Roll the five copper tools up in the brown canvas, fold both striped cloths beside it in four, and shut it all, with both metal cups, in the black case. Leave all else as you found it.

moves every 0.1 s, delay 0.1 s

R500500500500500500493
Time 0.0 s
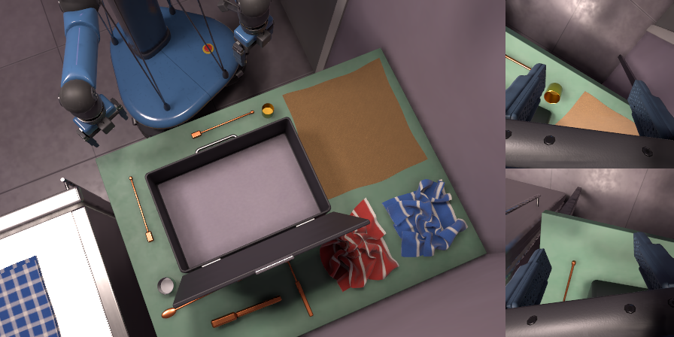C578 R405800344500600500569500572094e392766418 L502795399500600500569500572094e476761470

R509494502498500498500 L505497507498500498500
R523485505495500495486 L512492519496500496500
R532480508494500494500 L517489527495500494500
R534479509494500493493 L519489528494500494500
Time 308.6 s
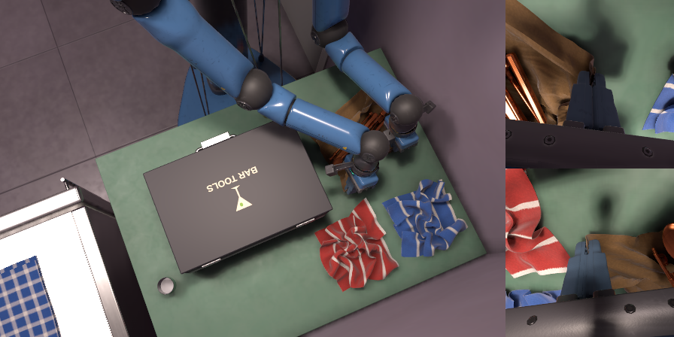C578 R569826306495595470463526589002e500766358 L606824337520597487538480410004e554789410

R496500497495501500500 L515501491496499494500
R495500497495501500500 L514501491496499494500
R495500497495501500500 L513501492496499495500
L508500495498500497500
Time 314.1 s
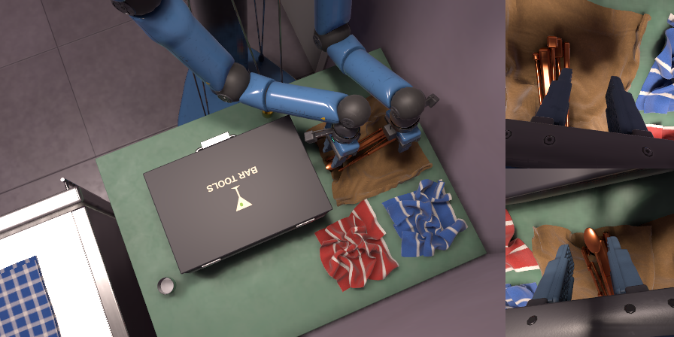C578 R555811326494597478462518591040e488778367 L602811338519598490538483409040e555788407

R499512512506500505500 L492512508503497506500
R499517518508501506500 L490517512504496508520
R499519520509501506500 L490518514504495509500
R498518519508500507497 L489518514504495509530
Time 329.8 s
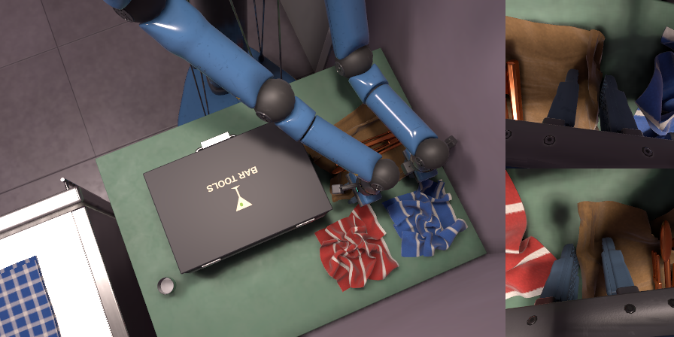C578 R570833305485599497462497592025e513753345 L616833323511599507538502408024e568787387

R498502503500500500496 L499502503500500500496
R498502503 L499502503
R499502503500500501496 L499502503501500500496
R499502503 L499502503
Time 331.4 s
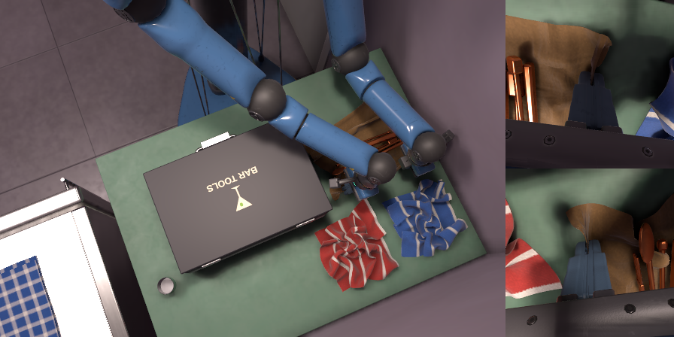C578 R569832308487599493462501593002e506765351 L615832327512599504538499408002e565790392

R497489504494500498500 L499488505493500497500
R496490505494500497500 L498490506494500497500
R497491507493500497500 L497491507494500497500
R497492507493500498500 L497492508494500497500
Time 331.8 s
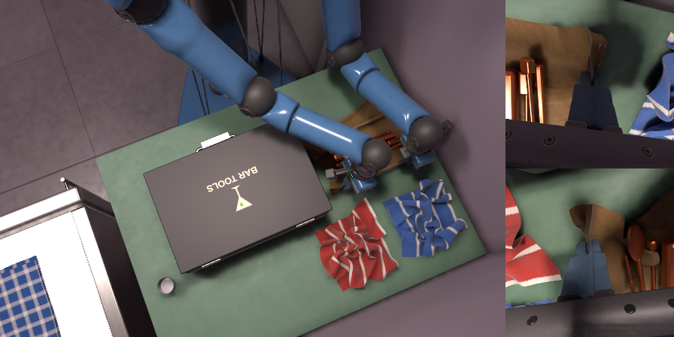C578 R568827310491598484462512592002e501773357 L614827330516599494538488408002e562793398

R496492507494500498500 L497492509494500498500
R497492508494500498500 L497492509493500498500
R496493508494500498500 L496492509493500497500
R496495509494500498500 L496494510494500497500
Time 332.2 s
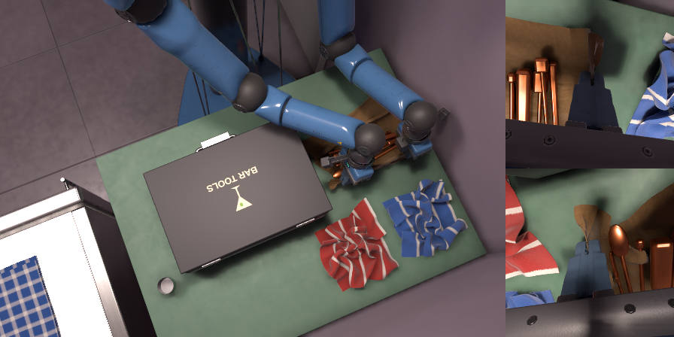C578 R566823314494596474463522590002e497778362 L613824334520597484537478410002e558795406

R496497510493500497500 L496497510494500497500
R495498510493500497500 L495498511494500498500
R495498510494500498500 L495497511494500498500
R496497510494500498500 L496498511494500497500
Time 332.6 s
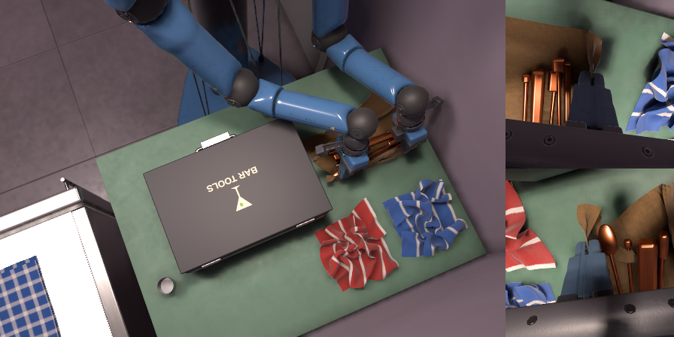C578 R564822318498594465464532587002e491783367 L611822338523594475536468412002e552797414

R496497510494500498500 L496498511494500497500
R495499510495500498500 L495499511495500498500
R495501509496500498500 L496500510496500498500
R496501509496500499500 L496501510496500498500
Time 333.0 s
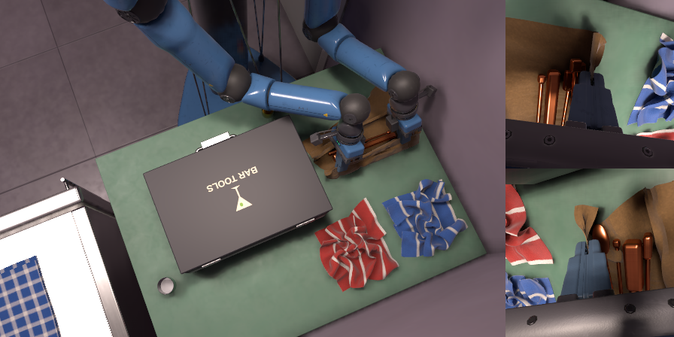C578 R562821322502590457465541585002e487786371 L608822343527591468535460415002e547798422

R496501509496501499500 L496501511497500499500
R497501510497500498500 L496501511497500499500
R496501509497500499500 L496501510497500498500
L497500506498500499500
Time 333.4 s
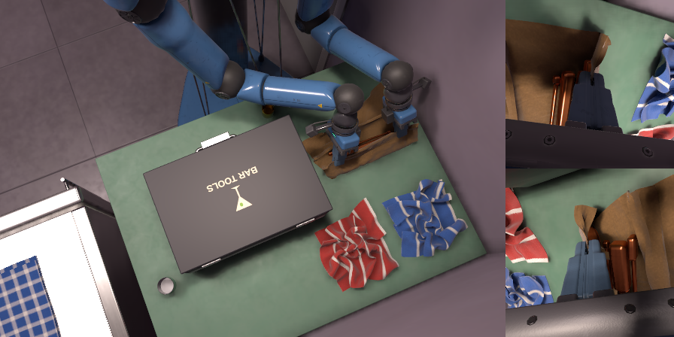C578 R561822326503588452466546582002e483789375 L607822348529588463534454418002e542798428

R499500501499500500500 L499500502499500500500
hold
hold
hold
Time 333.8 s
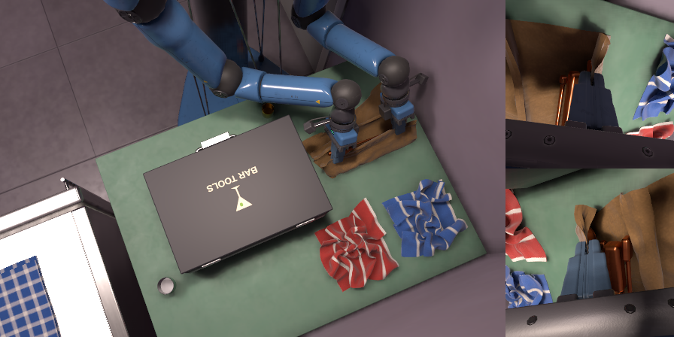C578 R561822327504587451467547582002e483789375 L606822349529588462534453418002e541798429

hold
R498501504501500500500 L499501503501500500500
R497502506502500501500 L498502505502500500500
R497503507502500501500 L498502506502500501500
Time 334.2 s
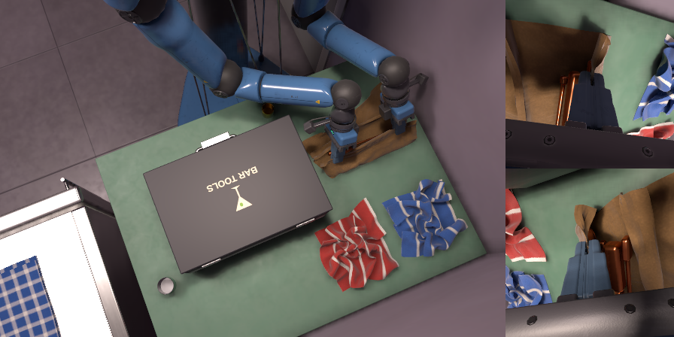C578 R560822328503588452466546582002e483789375 L606823349529588463534454418002e541798429

R498503507502500501510 L498502505502500501510
R498501504501500501506 L498501503501500500506
L499500502
hold
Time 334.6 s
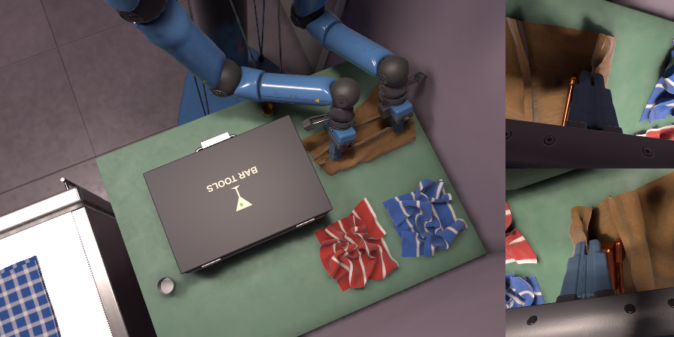C578 R559823330502589454466544583012e482789376 L605823351528589464534456417002e540798430

R500500501
hold
R500500500500500500507 L500500500500500500507
R500499500
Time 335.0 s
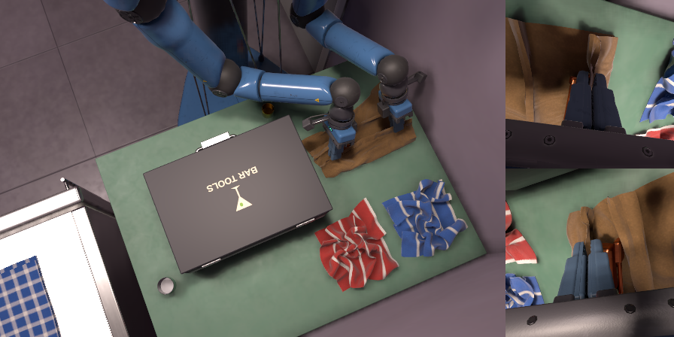C578 R559823330502589454466544583006e482789376 L605823351528589464534456417006e540798430

hold
hold
hold
hold
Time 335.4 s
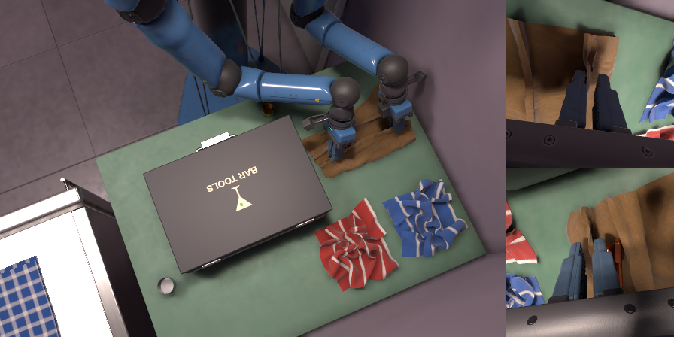C578 R559823330502589454466544583013e482789376 L605823351528589464534456417013e540798430

R499500501 L499499501
R498500505502500500500 L498500505502500501500
R496501509504500501500 L496501509504500502500
R495501511504500502500 L496501510504500502500
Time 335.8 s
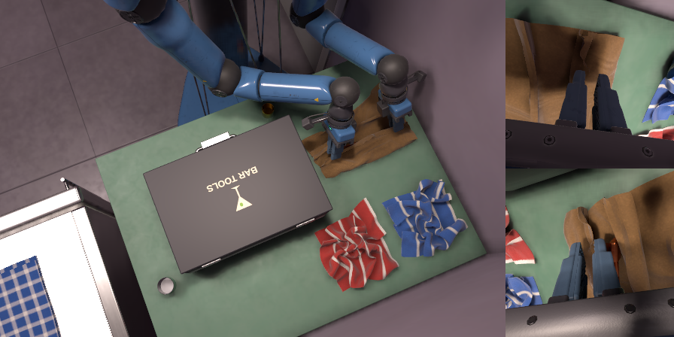C578 R558823333502590457466541584013e482789376 L604823353527590467534459416013e540798430

R495501511504500502500 L496502510504500502500
R496501510504500502500 L496501510504500502500
R497500509504500502500 L496499510504500502500
R497499509505500501500 L496499509504500501500
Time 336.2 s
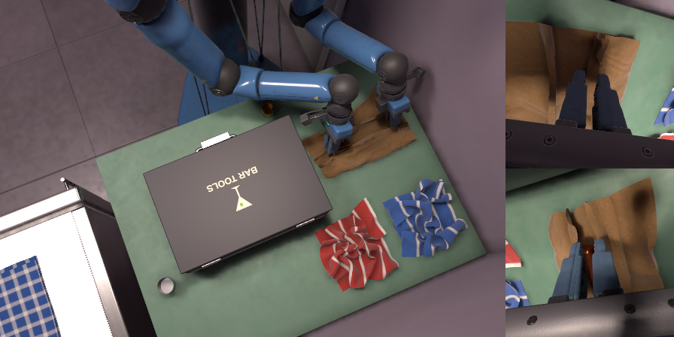C578 R556824337499593462464535587013e482790376 L603824358524593472536465413013e539797430

R496499509505500501500 L496499509505500501500
R496499509504500502500 L496499509505500502500
R496499508504500502500 L497499508504500502500
R498499505 L498499505
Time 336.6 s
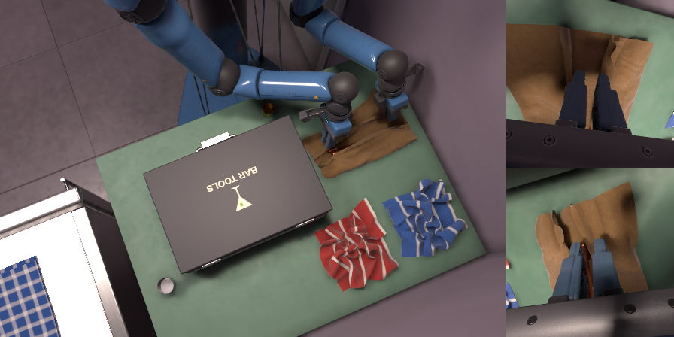C578 R555823341497595468463528589013e482790376 L601823362522595479536472411013e540798430

hold
hold
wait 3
L500500500
hold
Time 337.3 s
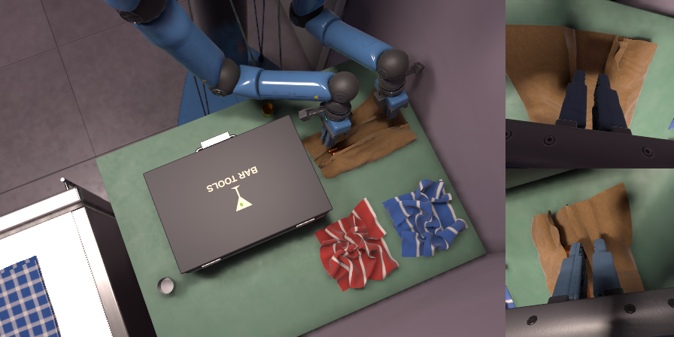C578 R555823341497595469463528589013e482790376 L601823362522595479536472411013e539798430

hold
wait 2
L500500500
R500500500
Re499495500 L500501500e499495501
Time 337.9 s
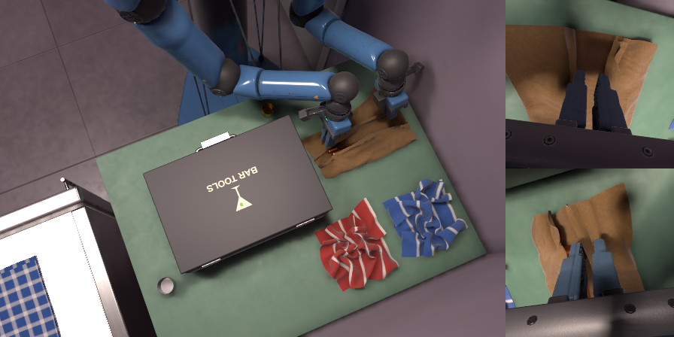C578 R555823341497595469463528589013e482790376 L601823362522595479536472411013e539798430

R500501500e498491500 Le498490503
Re497488501 Le497486504
Re497486501 Le497484504
Re497484501 Le496482504
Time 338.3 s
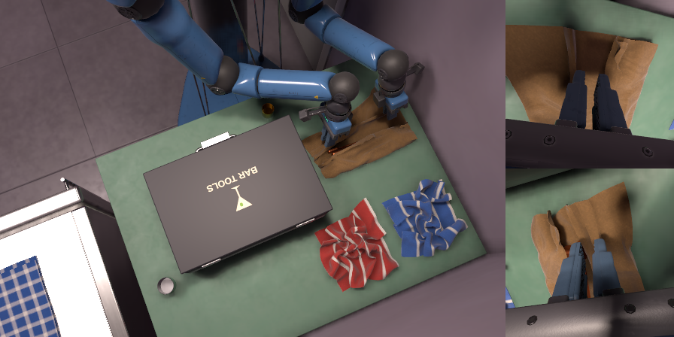C578 R555823341496595469464528589013e481785377 L601824362522595479536472411013e538792432

Re497483501 Le496481504
R500500500500500500500e497482501 Le497480504
Re498482501 Le497480503
Re498482501 Le498481503
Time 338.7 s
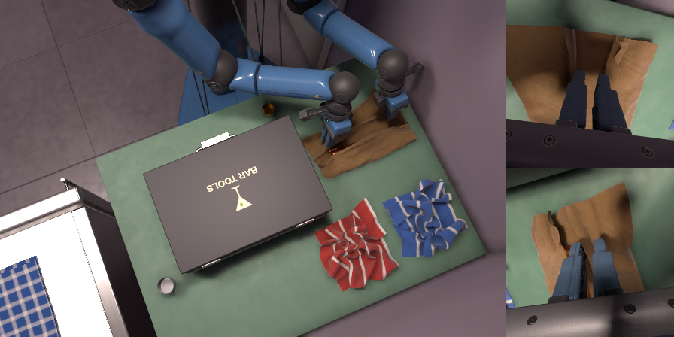C578 R555824341496595469464528589013e480777377 L601824362522595479536472411013e537783434

Re498484501 Le498483502
R500499501e499486500 L500499500e499485502
Re499489500 Le499489501
R500499500
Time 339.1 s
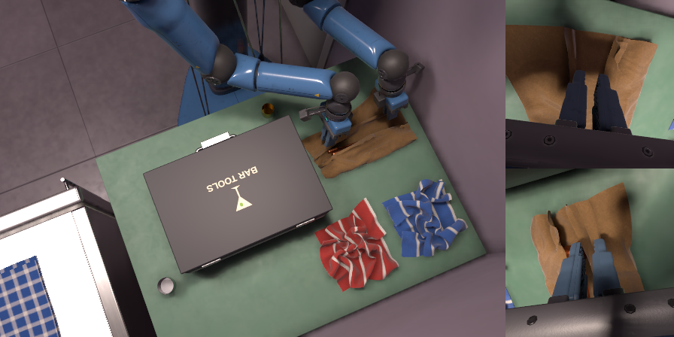C578 R555823341496595469464528589013e479770377 L601824362522595479536472411013e536776434

Re500497500 L499499501e500497501
hold
L500499500
hold
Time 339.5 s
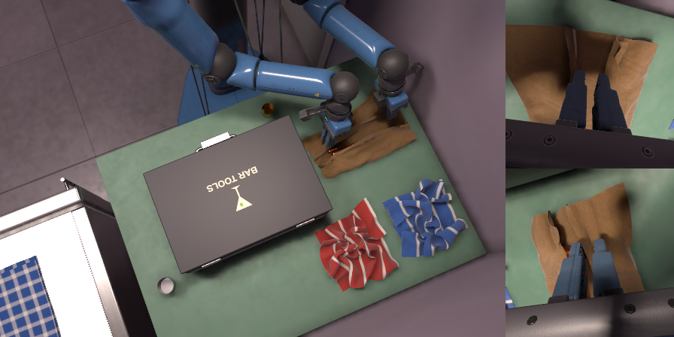C578 R555823341496595469464528589013e479770377 L601824362522595479536472411013e536776435

hold
R498501503503500502505 L496501508503495502506
R496504506506500503510 L492504517506490504512
R496505507507500503500 L491505520507488504500
R496505507507500504516 L491505519507488504513
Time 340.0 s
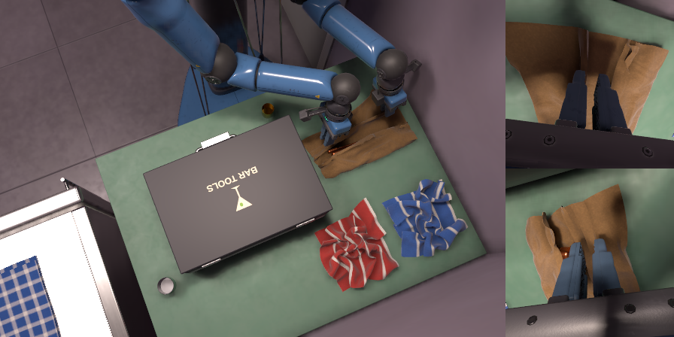C578 R554825343494597475463521590017e480769376 L599825367520597487546479414025e535775436

R495504506507500504500 L490505519507489505500
R495504506507500504505 L490505519507489505506
R495505507507500504500 L490505520507488504500
R496505506507500503500 L490505519506489504500
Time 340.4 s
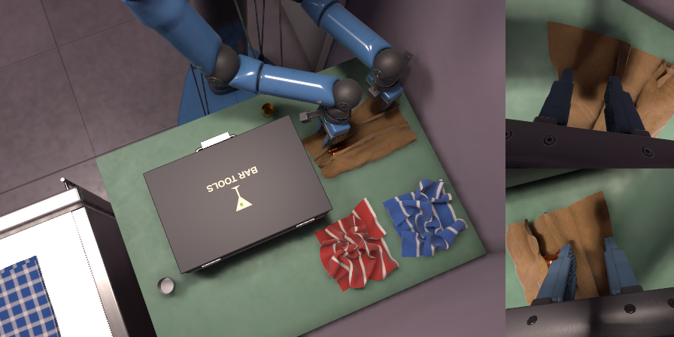C578 R552827346488598485462509592034e482768375 L594827375515599500562491422037e534775437

R497507504504500502500 L493507512504494503500
R499509502 L497510505
R500511501 L499511503
R500510501 L500510502
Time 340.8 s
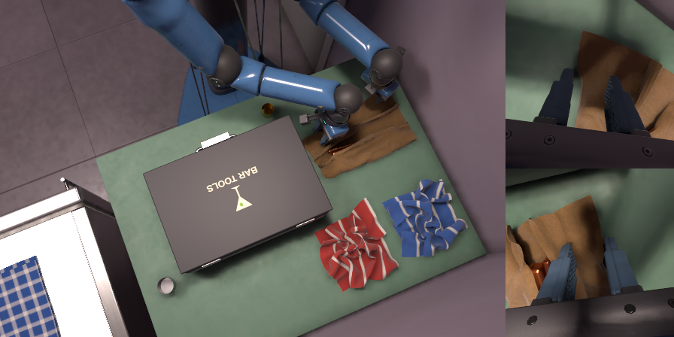C578 R551831347485598490462504592034e483768374 L592831380511599506568497427037e533775438

R499506501 L500506501
hold
hold
R500502500500500500497 L500501500500500500496
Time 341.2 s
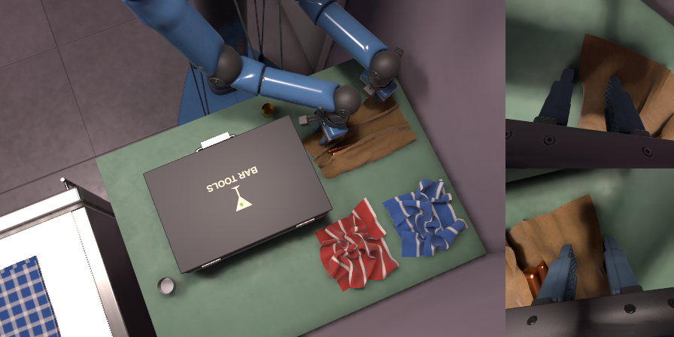C578 R551832348485598490462504592034e483768374 L592833380511599506568497427037e533775438

R500501499500500500493 L501501499500500500492
R500501498 L502501498
R501501497500500500489 L502501498499500500488
L503501497
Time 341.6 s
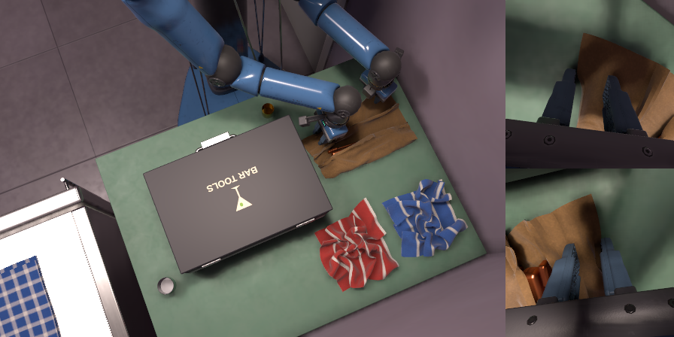C578 R551833347486598490462504592023e483768374 L592833380511599506568497427026e534775437

R501501498500500500497 L502501497500500499495
R500501498 L503501497
R500501498500500501496 L502501498500500500496
R501501497 L503501498
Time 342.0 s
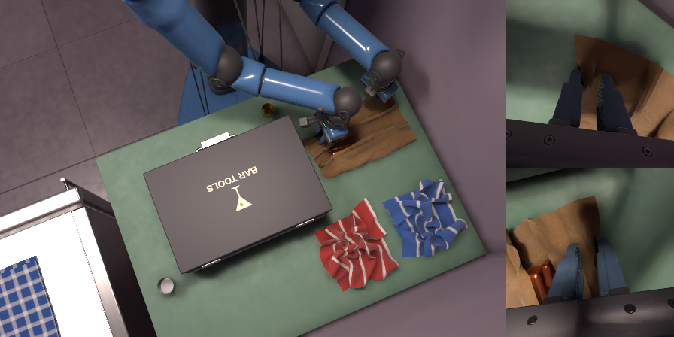C578 R551832346485598490462504592016e483767374 L593833379511599506568497427017e534775436

R501501497500500500497 L502501498500500500496
L502501498
R500501498500500500494 L501501498500500500494
R501501496500500500494 L502501497500500500494
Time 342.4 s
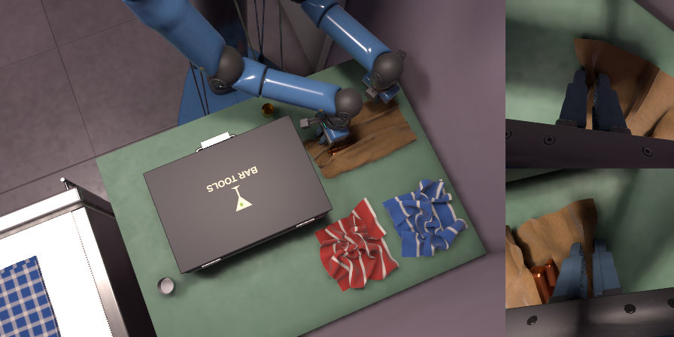C578 R552832346486598490462504592004e484767373 L594833378511599506568496427006e535775436

R502501495500500500495 L503501497
L503501498
hold
hold
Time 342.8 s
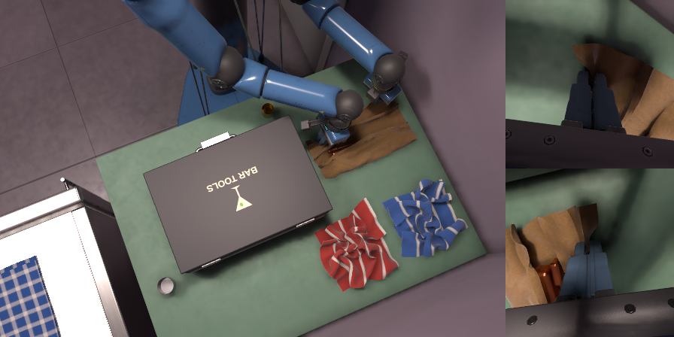C578 R552832344486598490462504592004e484767373 L595833378511599506568496427006e536776435

hold
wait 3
L500500500
R499497502 L501496499500502500500
R498492505 L501491499500505500500
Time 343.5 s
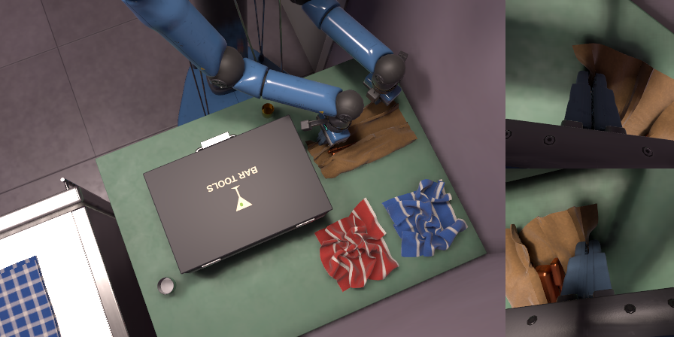C578 R552832344486598490462504592002e484767373 L594833378511599506568496426006e536776435

R498489506 L501489499500506500500
R497489506 L500489500500506500500
R497489506 L500488500500506500500
R498489506 L500489500501506500500
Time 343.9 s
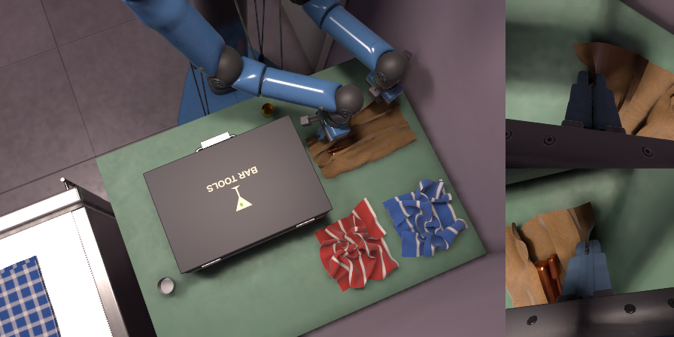C578 R551828347486598490462504592002e482768374 L595828377512599504561496421006e536776435

R498488506501500500500 L501489498501507500500
R498488507502500500500 L501487497501507501500
R497487507502500500500 L501486497501507501500
R497487507502500499500 L501487497501508501500
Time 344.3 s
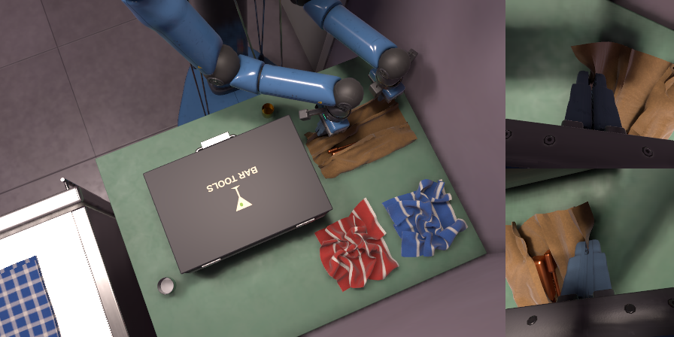C578 R550822350486599491462503592002e481769375 L595822376511599504552498415006e537776433

R497487508502500499500 L501487497502508501500
R497488507502500500500 L500488497502507500500
R499493504 L500493499501504500500
L500498500
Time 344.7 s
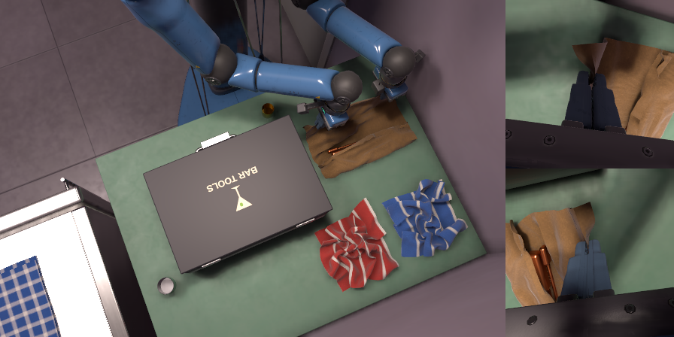C578 R549817353487599494461501592002e480769376 L595817375511599505542500409006e539776432

R500499500
hold
hold
hold
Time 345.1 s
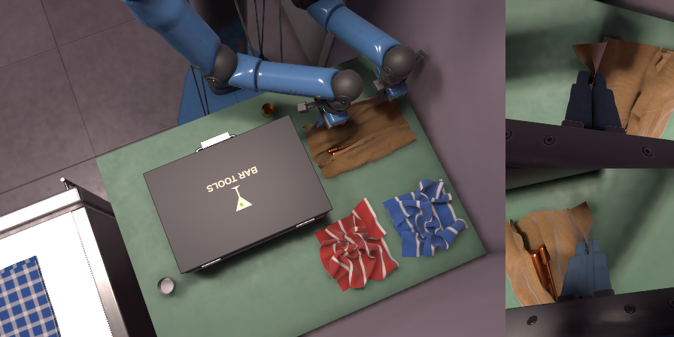C578 R549817353487599494462500592002e480769376 L596817375511599506542500409006e539776431

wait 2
R500495500499500499500 L501494497498501500500
R501489499498500498500 L502489495497501499500
R501486498497500499500 L503487494497501498500
R500486498496500499500 L503487493496502498500
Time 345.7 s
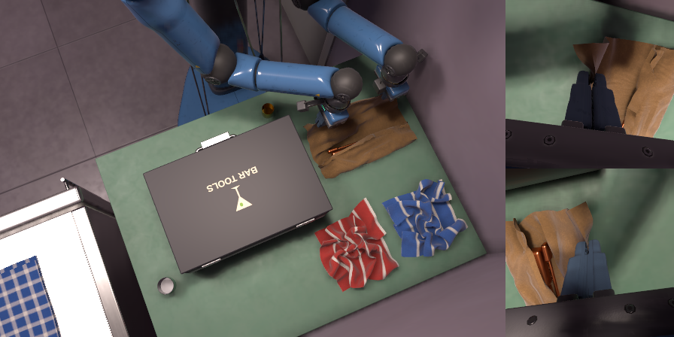C578 R549814353489599492462503592002e480769376 L596814374512599503541497409006e539776431

R501487498496500499500 L503488493496502499500
R501487497496500499500 L503488494496501498500
R503487494496500498500 L504488492496501498500
R504488491495500498500 L504489489495500498500
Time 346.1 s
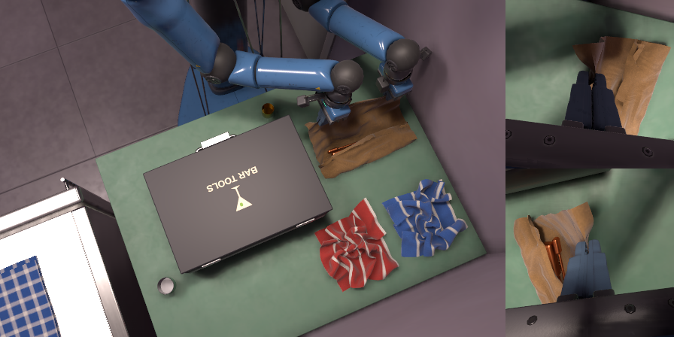C578 R550808351491599486462509592002e480769377 L598808371515599496539491408006e540776430

R505488489494500498500 L505490488495500498490
R505488489494500498500 L505490488495500498500
R504488489494500497500 L505489488494500498500
R504489490495500497500 L504490489494500497500
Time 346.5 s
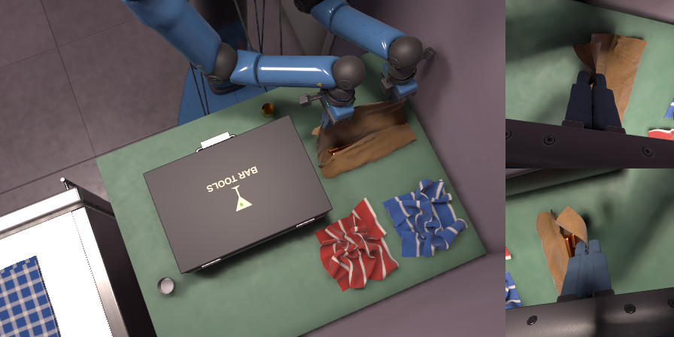C578 R552803346494597478462518591002e481769376 L600804365518598488538482409006e541777428

R502493494497500499500 L502494494
L501498498
hold
hold
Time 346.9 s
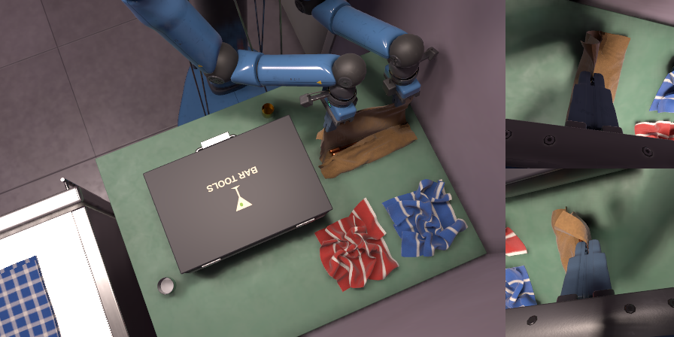C578 R553800344495596474463522590002e481769376 L601802363520597484538478410002e542777428

hold
hold
hold
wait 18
R502498494499500499500 L502496494499500500500
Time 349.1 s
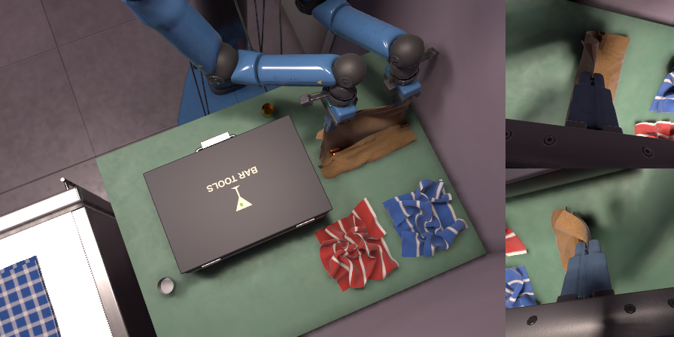C578 R553800344495596474463522590002e481769376 L601802363520597484538478410002e542777428

R505497488497500499500 L504493488497500499500
R506497486497500499500 L506493486497500499500
R506496486497500499500 L506492486497500499500
R506496486497500498500 L506492486497500499500
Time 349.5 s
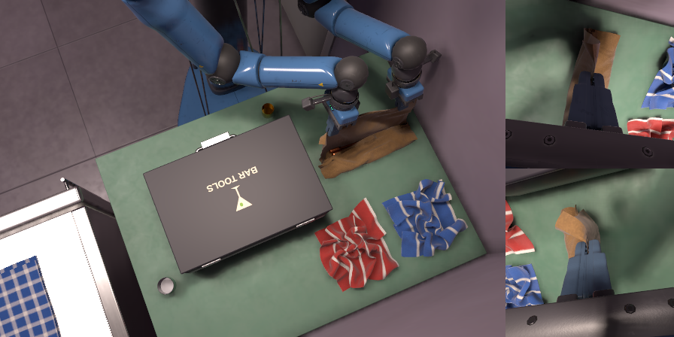C578 R555799339497596471463526589002e483768375 L603799358521596481537474411002e545777424

R505497486497500498500 L506493486497500499500
R505500486 L506497486
R506502486500500500500 L506502486
R506504486 L506504485
